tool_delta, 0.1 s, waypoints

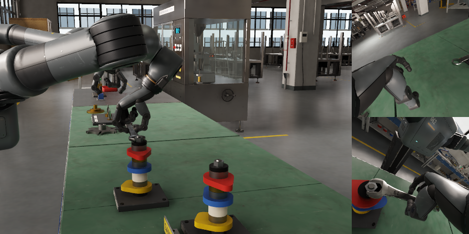R -127 252 1040, 0 100 2, -100 0 6, 5, tips 16 30 108, 25 59 110, 6 45 64, -14 42 57. L -235 175 1321, 5 96 -26, -95 -3 -30, 39, tips 17 -8 116, 27 -84 117, 6 -43 75, -13 -40 66. Base. Camera 415, 0 20 98, 100 0 0

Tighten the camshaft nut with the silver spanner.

R499492498496501509495t502507497i500495498m500500501r500500501 L499501500500500500499t500500499i501500500m500500499r500500500 B500500500
